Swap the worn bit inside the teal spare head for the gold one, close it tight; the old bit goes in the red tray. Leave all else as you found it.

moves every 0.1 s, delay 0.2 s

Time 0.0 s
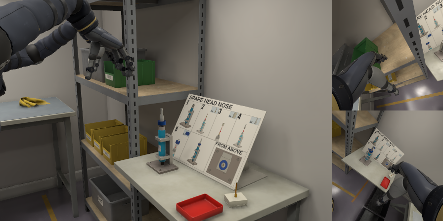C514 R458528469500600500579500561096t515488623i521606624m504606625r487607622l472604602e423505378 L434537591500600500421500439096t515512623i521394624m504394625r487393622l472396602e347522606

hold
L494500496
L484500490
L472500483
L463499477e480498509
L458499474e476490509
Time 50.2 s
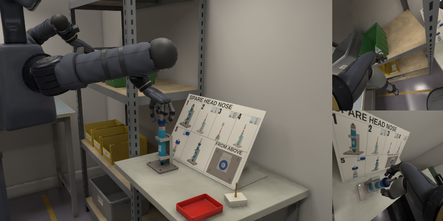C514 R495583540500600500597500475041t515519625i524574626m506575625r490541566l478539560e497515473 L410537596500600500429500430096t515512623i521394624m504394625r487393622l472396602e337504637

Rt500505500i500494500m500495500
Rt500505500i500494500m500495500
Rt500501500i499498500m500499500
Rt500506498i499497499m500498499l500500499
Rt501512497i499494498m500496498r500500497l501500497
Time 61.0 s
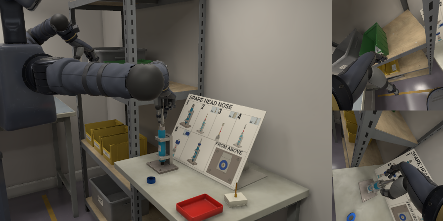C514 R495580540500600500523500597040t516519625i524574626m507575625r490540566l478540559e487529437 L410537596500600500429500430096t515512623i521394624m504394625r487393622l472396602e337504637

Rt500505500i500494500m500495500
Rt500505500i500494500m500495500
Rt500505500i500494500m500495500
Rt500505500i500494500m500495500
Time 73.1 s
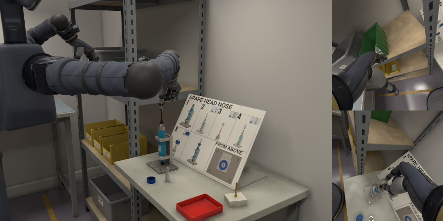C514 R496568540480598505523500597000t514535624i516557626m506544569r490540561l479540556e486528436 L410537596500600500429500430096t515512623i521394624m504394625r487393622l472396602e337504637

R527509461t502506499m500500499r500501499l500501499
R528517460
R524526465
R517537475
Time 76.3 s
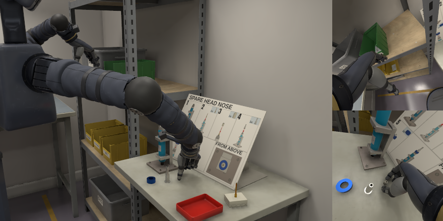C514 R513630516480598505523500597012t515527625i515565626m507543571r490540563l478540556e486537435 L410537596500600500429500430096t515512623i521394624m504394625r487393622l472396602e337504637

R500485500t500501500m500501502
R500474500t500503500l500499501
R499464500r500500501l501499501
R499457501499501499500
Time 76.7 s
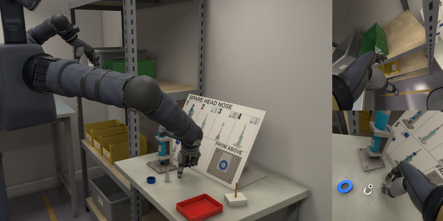C514 R513626516479598505523500597014t515526625i515565626m507543574r490540565l478540559e485537434 L410537596500600500429500430096t515512623i521394624m504394625r487393622l472396602e337504637

R500452501498504497500
R499450500498507495500
R499449500498509495500
R499449500498509495500
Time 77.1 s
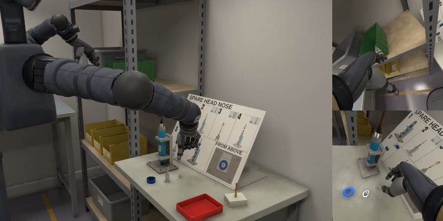C514 R513607516483598504527501596011t515528625i515565626m507544574r490540566l479539559e480533427 L410537596500600500429500430096t515512623i521394624m504394625r487393622l472396602e337504637

R499449501497509495500
R498449502497509494500
R496449506497510493500
R491453512497510494500
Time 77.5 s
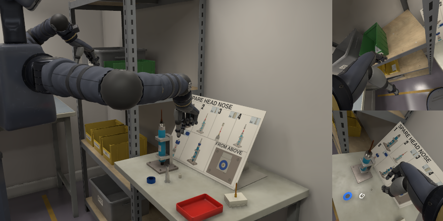C514 R513585516492600502540501592011t515529625i515565626m507544574r490540566l479539559e475531421 L410537596500600500429500429096t515512623i521394624m504394625r487393622l472396602e337504637

R483463523498506497500
R477474533499502499500
R474485540
R473495540500500500500e522491531
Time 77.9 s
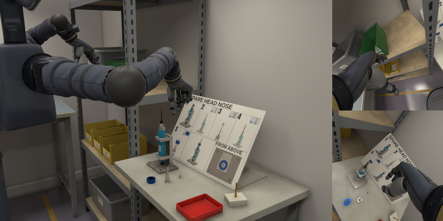C514 R508567523500600500550500586011t515529625i515565626m507544574r490540566l479539559e477529423 L410537596500600500429500429096t515512623i521394624m504394625r487393622l472396602e337504637

R475505535e519492528
R481512525e513494522
R490520513e507502511
R497522504e502506503
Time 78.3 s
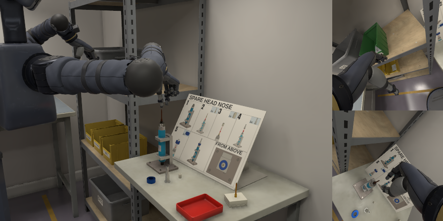C514 R497566538500600500550500586011t515529625i515565626m507544574r490540566l479539559e486526436 L410537596500600500429500429096t515512623i521394624m504394625r487393622l472396602e337503637

R500524499e499505498
R500523499
R500521500
R499517500
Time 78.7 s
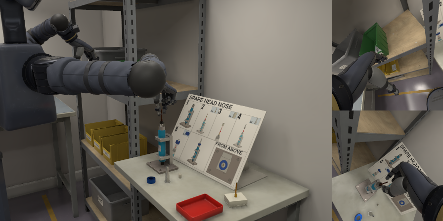C514 R496576540500600500551500586011t515529625i515565626m507544574r490540566l479539559e488528438 L410537596500600500429500430096t515512623i521394624m504394625r487393622l472396602e337504637

R500509500
hold
hold
hold
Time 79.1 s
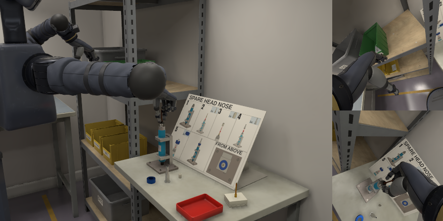C514 R496581540500600500550500586011t515529625i515565626m507544574r490540566l479539559e488529438 L410537596500600500429500430096t515512623i521394624m504394625r487393622l472396602e337504637

hold
Rt500505500i501493500
R499500499
Rt500505500i501492500
Rt500505500i501492500
Rt500505500i501493500
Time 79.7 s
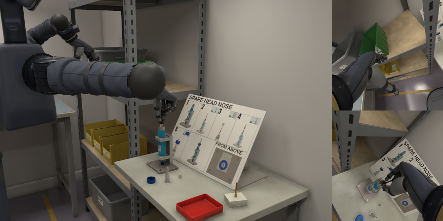C514 R495581540500600500550500586004t515533625i516559626m507544574r490540566l479539559e488529438 L410537596500600500429500429096t515512623i521394624m504394625r487393622l472396602e337504637

Rt500505500i501494499
R500498500i500497499
R500491499t500505498i501493498m500500499r500500499l500500499
R500484498i501493498m500500497r500500497l500500498
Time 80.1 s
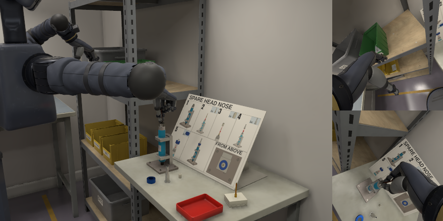C514 R495581540500600500550500586000t515536625i517554626m507544574r490540566l479539559e488529438 L410537596500600500429500429096t515512623i521394624m504394625r487393622l472396602e337504637

R501479497l500500497
R504482490499500499500m500500497r500500497
R512491477498501497500m500500497l500500498
R519498465497501495500
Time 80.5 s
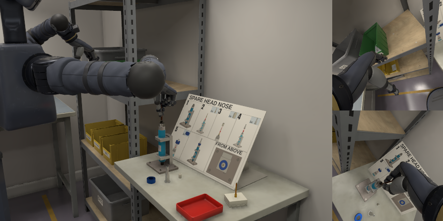C514 R496574539500600500550500586000t515535625i517552626m507544572r490540563l479540557e487528438 L410537596500600500429500430096t515512623i521394624m504394625r487393622l472396602e337504637

R522502458496501494500m500500498r499501498
R522505455496501494500
R522508455496501494500
R520511456496501494500
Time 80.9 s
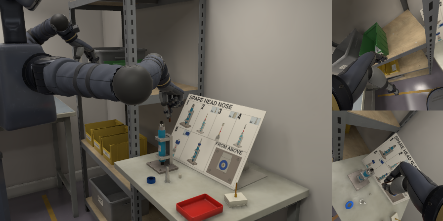C514 R504574524507600495552500586000t515535625i517552626m507544569r490540561l479540556e480529427 L410537596500600500429500430096t515512623i521394624m504394625r487393622l472396602e337504637

R518516457496501495500e470505475
R516520457497501495500e470506478
R515524458497501495500e472505481
R513527460497501495500
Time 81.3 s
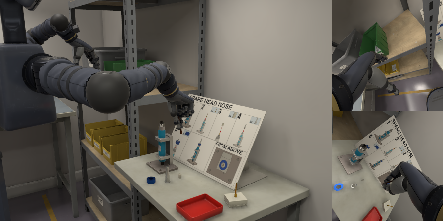C514 R513580505515598490553501585000t515535625i517552626m507544568r490541561l478540555e468531415 L410537596500600500429500429096t515512623i521394624m504394625r487393622l472396602e337504637

R511529460497500496500
R511529461498500496500
R512529461498501496500t502506498i501496498
R511530460497501496500e483500493
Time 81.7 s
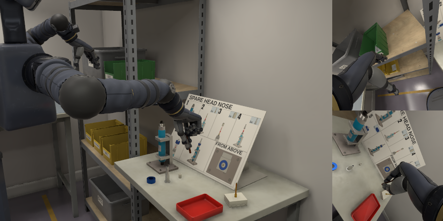C514 R519591487522597486553500585000t515535625i517552626m507544568r490541561l478540555e456532407 L410537596500600500429500430096t515512623i521394624m504394625r487393622l472396602e337504637

R511530460497501496500e486500494
R511528461498501496500e489499496
R511528462498500497500e492499497
R509525466498500497500
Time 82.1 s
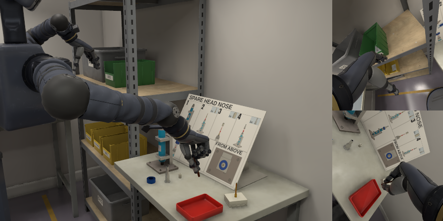C514 R525604470527595482555500584000t516534625i517551625m507544568r490541561l478540555e449531403 L410537596500600500429500430096t515512623i521394624m504394625r487393622l472396602e337504637

R507519474498501497500
R505512484
R502505493
R500501498
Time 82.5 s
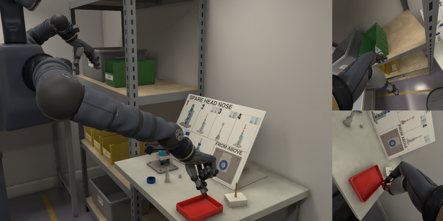C514 R529614457531593479555500583000t516534625i517551625m507544568r490541561l478540555e447531402 L410537596500600500429500430096t515512623i521394624m504394625r487393622l472396602e337504637

hold
hold
hold
R501509501
R502518502
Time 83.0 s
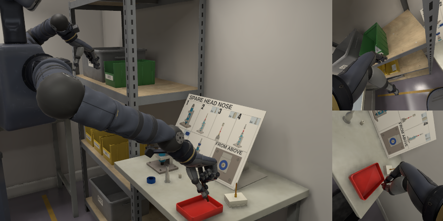C514 R529614455531593479555500583000t516534625i517551625m507544568r490541561l478540555e447531402 L410537596500600500429500430096t515512623i521394624m504394625r487393622l472396602e337504637

R502523502
R502522501
R500516502
R497510502
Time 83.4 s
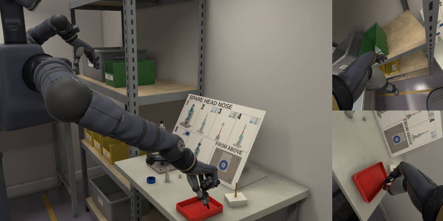C514 R530622456531593479555500583000t516534625i517551625m507544568r490541561l478540555e450533403 L410537596500600500429500430096t515512623i521394624m504394625r487393622l472396602e337504637

R495507504
R493506504
R494508503
R496508503
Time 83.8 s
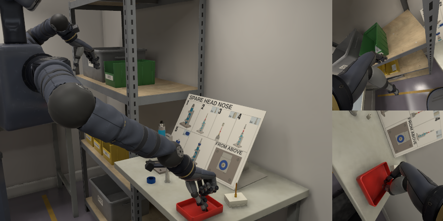C514 R529626457531593479555500583000t516534625i517551625m507544568r490541561l478540555e451536404 L410537596500600500429500430096t515512623i521394624m504394625r487393622l472396602e337504637

R498505501
hold
R500501500
hold
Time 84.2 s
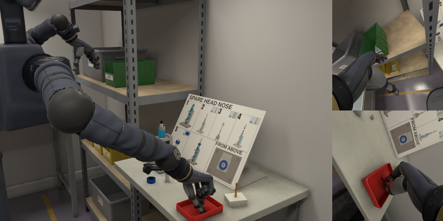C514 R527629458531593479555500583000t516534625i517550625m507544568r490541561l478540555e451539404 L410537596500600500429500430096t515512623i521394624m504394625r487393622l472396602e337504637

hold
Rt501506499
Rt500502500i500499500
Rt500499500i500501500
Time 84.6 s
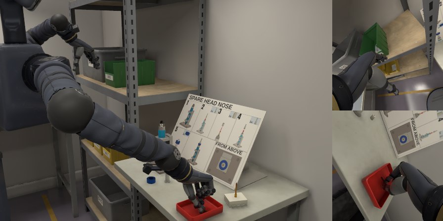C514 R527629458531593479555500583000t515534625i517550625m507544568r490541561l478540555e451539404 L410537596500600500429500430096t515512623i521394624m504394625r487393622l472396602e337504637

Rt500498500i500502501
Rt501497500i500503501
Rt501496499i500505501
Rt501490499i498518500m500500503r500500502l500500502
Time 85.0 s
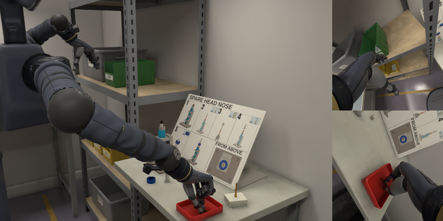C514 R527629458531593479555500583001t515532625i517551626m507544568r490541561l478540555e451539404 L410537596500600500429500429096t515512623i521394624m504394625r487393622l472396602e337504637

Ri497521499m500500504
Rt499496500i496522497m500500504
Rt499503500i497515497r500500502l500500502
R500500500t500506500i499505499m500500502r500499503l501499502
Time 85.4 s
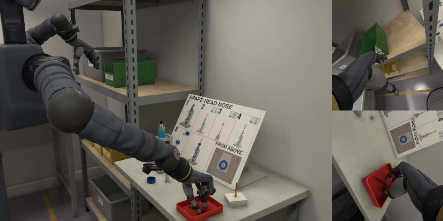C514 R527629458531593479555500583017t516523624i515566625m507544571r490541563l478540557e451539404 L410537596500600500429500430096t515512623i521394624m504394625r487393622l472396602e337504637

Ri500493502
Rt501504500i501499502r500500501
Rt500504500i501498501m500500498r500501498l500501498
Rt500506499i501498499m500500497r500500497l501500498
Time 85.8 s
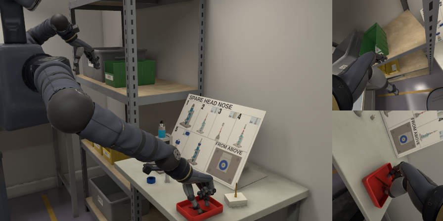C514 R527629458531593479555500583016t515528624i514572625m507544574r490540565l479539559e451539404 L410537596500600500429500430096t515512623i521394624m504394625r487393622l472396602e337504637

Rm500500497r500500497l501500497
Rm500500497r500501497l500501498
Ri500499500r500501498
Rm500500498l500501499
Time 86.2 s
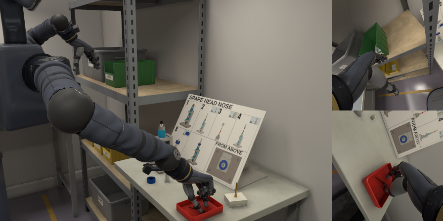C514 R527629458531593479555500583009t515533623i515570624m507544570r490540562l479539556e451539404 L410537596500600500429500430096t515512623i521394624m504394625r487393622l472396602e337504637

Rt500495501i500499501m499500505r500499505l500499504
Ri500498501
hold
Ri500496500
Rt500503499i500497499m500500499r500500499l501500500
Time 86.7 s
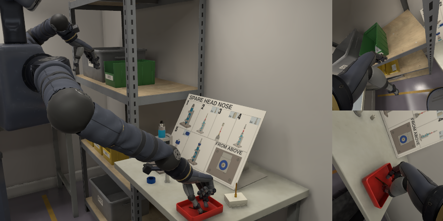C514 R527629458531593479555500583012t515530624i515569625m506544573r490540566l478539559e451539404 L410537596500600500429500430096t515512623i521394624m504394625r487393622l472396602e337504637

R500499500t500504499i500496499m500500497r500500497l501500498
R500490500l501500497e496497498
R500478500m500500497r500500497e494487496
R500467499502498503500m500500497r500501498l500501498e498474497
R501461499503497506500t500497501i499502501m500500503r500500503l500500503e500467499 Le499500500
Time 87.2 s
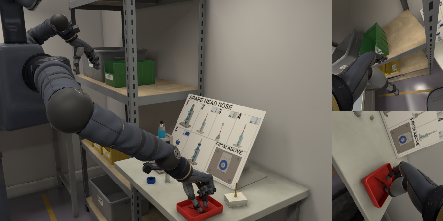C514 R527628458531593479555500583007t515532623i516564625m506544572r490540564l479539558e450538404 L410537596500600500429500430096t515512623i521394624m504394625r487393622l472396602e337504637

R509464503504497507500t501500500i500499500m500500502r500500502l500500502e505477503
R517472507505496509500t500497501i500500501m500500504r500500503l500499503e510494505
R526480510506495510500l500500501
R536491515506495510500
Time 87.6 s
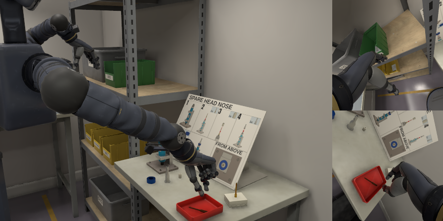C514 R528613458525595483553501585008t515531624i515565625m506544572r490540565l479539559e450528403 L410537596500600500429500430096t515512623i521394624m504394625r487393622l472396602e337503637

R543500518506495511500
R545503520506495511500t500499500
R541502518505496509500
R531501513504497506500
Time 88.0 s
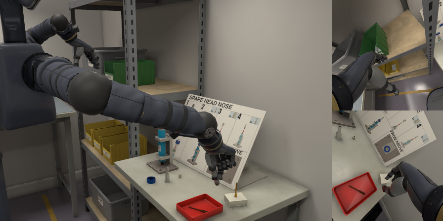C514 R542608464511599493546501589010t515530624i516565626m506544574r490540566l478539560e463531411 L410537596500600500429500429096t515512623i521394624m504394625r487393622l472396602e337503637

R520500508503498504500
hold
R502500500
hold
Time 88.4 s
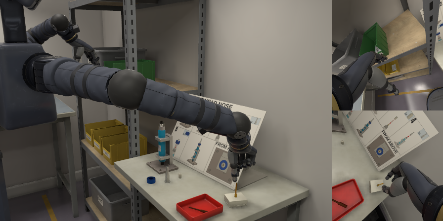C514 R555609471500600500541500591011t515529624i516565626m506544574r490540566l478539560e479532425 L410537596500600500429500429096t515512623i521394624m504394625r487393622l472396602e337503637

hold
R499507500
R499515500
R499520500
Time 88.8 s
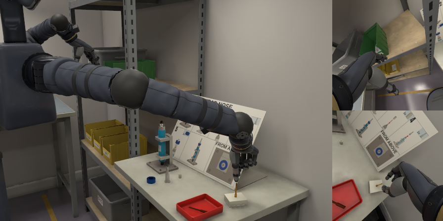C514 R556609471500600500541500591011t515529624i516565626m506544574r490540566l478539560e479532426 L410537596500600500429500430096t515512623i521394624m504394625r487393622l472396602e337503637

R500521499
R500522499
R500521500
R500517501
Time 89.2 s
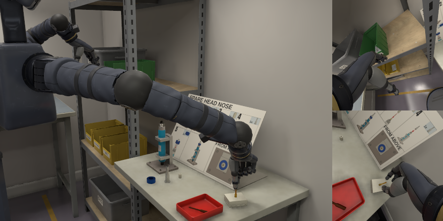C514 R556617471500600500541500591011t515529624i516565626m506544574r490540566l478539560e481533428 L410537596500600500429500430096t515512623i521394624m504394625r487393622l472396602e337503637

R500513500
R499507500
hold
hold
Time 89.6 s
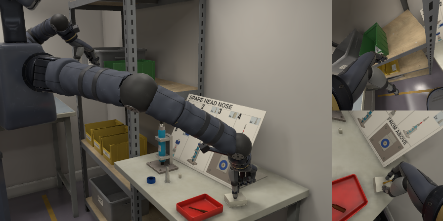C514 R556624471500600500541500591011t515529624i516565626m506544574r490540566l478539560e484535432 L410537596500600500429500430096t515512623i521394624m504394625r487393622l472396602e337503637

R500501499
Rt500504500i500495500
Rt500505500i500494500
R500502499i500493500
Rt500504500i501493499
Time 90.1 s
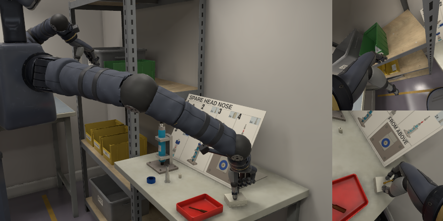C514 R556624471500600500541500591010t515529624i515564626m506544574r490540566l478539560e484535432 L410537596500600500429500429096t515512623i521394624m504394625r487393622l472396602e337503637

Rt500504500i501492499
Rt500504500i501493499
Rt500504500i501495500
Rt500502499i500497499
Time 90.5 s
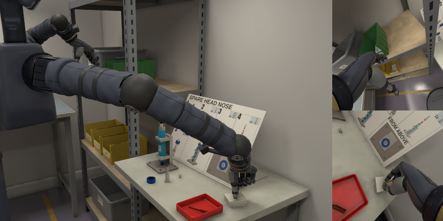C514 R556625471500600500541500591001t515534624i516557626m506544574r490540566l478539560e484535432 L410537596500600500429500429096t515512623i521394624m504394625r487393622l472396602e337503637

R499501499t501504498i501495498m500500498r500500498l501500498
R500494500i501496498m500500497r500500497
R500484499m500500497l501500497
R498475501500501500500i500499499m500500497r500500497
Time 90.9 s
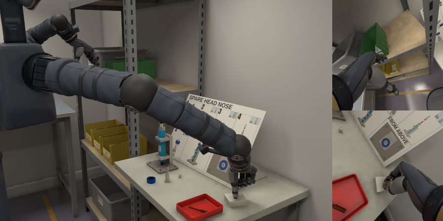C514 R556625471500600500541500591000t515535624i516553626m506544574r490540565l479539559e484535432 L410537596500600500429500430096t515512623i521394624m504394625r487393622l472396602e337503637

R495470503
R489462505500501500500i500500499m500500498r500501498l500501499
R483456509500502500500
R477455515500503500500
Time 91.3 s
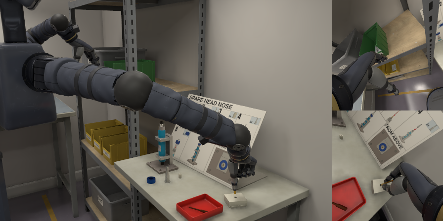C514 R555617471500600500542500591000t515534624i517551625m506544570r490540562l479539556e480533427 L410537596500600500429500430096t515512623i521394624m504394625r487393622l472396602e337503637

R473458522500502500500
R470467530501502500500
R469476536501502500500
R468480540501502500500
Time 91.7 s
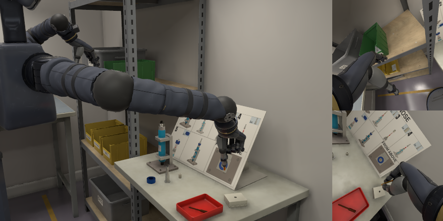C514 R545597478501600500545500589000t515534624i517551625m506544569r490541561l479540556e470531416 L410537596500600500429500430096t515512623i521394624m504394625r487393622l472396602e337503637

R467482541501502500500
R467482541501502500500
R467482541501502500500
R467483541
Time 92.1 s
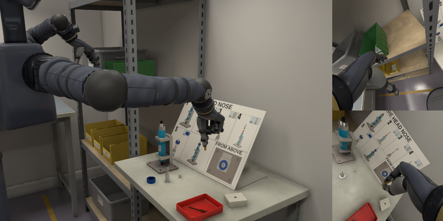C514 R532587494502600501547498588000t515534624i517551625m506544569r490541561l479540556e467530414 L410537596500600500429500429096t515512623i521394624m504394625r487393622l472396602e337503637

R467483541501502501500
R468482541502502501500
R468483541502502500500
R469486540
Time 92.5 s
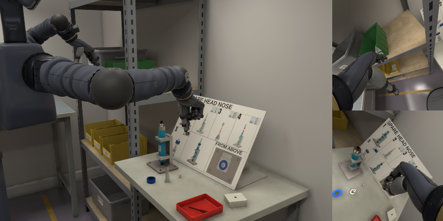C514 R517580511502600502550498587000t515534624i517551626m506544569r490541561l479540556e471529417 L410537596500600500429500429096t515512623i521394624m504394625r487393622l472396602e337503637

R471490538501501500500
R475496535
R479501531500501500500
R484504525
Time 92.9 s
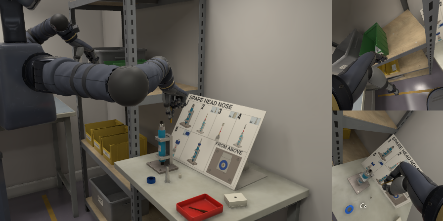C514 R504574528502600504552496586000t515534624i517551626m506544569r490541561l479540556e479529426 L410537596500600500429500429096t515512623i521394624m504394625r487393622l472396602e337503637

R488505519
R493504511
hold
hold
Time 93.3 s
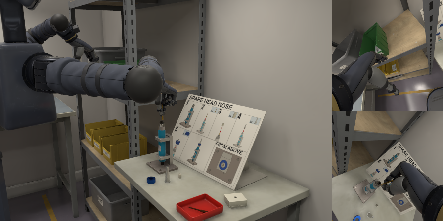C514 R496575540502600504552496585000t515534624i517551626m506544569r490541561l479540556e487530436 L410537596500600500429500430096t515512623i521394624m504394625r487393622l472396602e337503637

hold
hold
hold
R500500499
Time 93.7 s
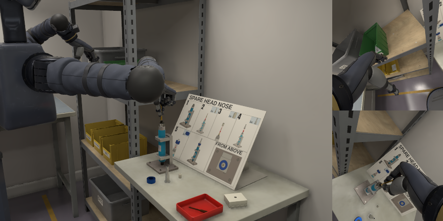C514 R496575540502600504552496585000t515534624i517551626m506544569r490541561l479540556e487530437 L410537596500600500429500430096t515512623i521394624m504394625r487393622l472396602e337503637

hold
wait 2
R501502501
R502504502500500501500
R501505502
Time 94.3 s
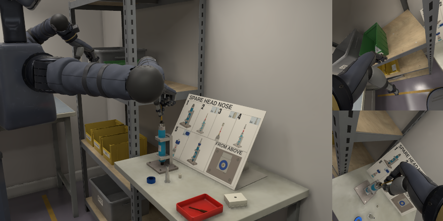C514 R496575540502600504552496585000t515534624i517551626m506544569r490541561l479540556e487530437 L410537596500600500429500429096t515512623i521394624m504394625r487393622l472396602e337503637

R500505500
hold
hold
hold
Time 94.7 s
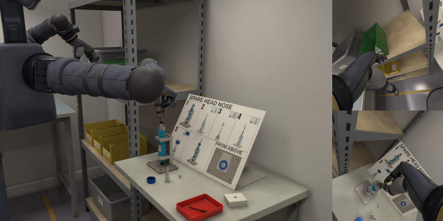C514 R496577541501600504552496585000t515534624i517551626m506544569r490541561l479540556e487531437 L410537596500600500429500429096t515512623i521394624m504394625r487393622l472396602e337503637

R500503500
R500507500
R500508500
R500507500
